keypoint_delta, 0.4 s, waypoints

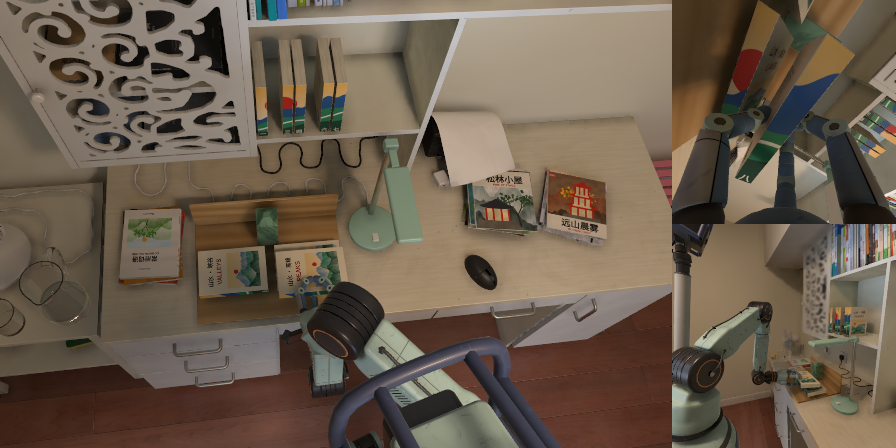R 53 1353 495, -12 21 97, -2 -98 21, 13, tips 0 -24 146, 7 8 143, -6 8 143. Base. Camera 1457, 7 90 43, 100 -8 0

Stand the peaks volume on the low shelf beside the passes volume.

R515433522484489500499500499t500532481i496477490m504476489 B500500500
